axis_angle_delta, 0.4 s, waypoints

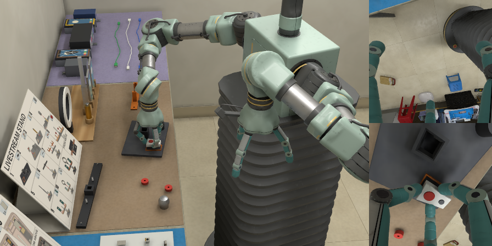R 410 -218 846, 0 0 -100, -90 43 0, 29, tips 0 -23 145, 20 11 145, -20 11 145. L 304 350 1189, 0 0 -100, 0 -100 0, 142, tips 0 82 147, 71 -41 147, -71 -41 147. Base. Camera 783 1169 1959, -28 -76 -59, -94 35 -1

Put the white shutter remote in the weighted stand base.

right position: 0.0 0.0 -1.3; gripper: 1.5; thumb: 0.0 0.8 -0.3; index: -1.4 -0.6 -0.6; middle: 1.3 -0.5 -0.6
left position: 0.0 0.0 0.0
base: 0.0 0.0 0.0
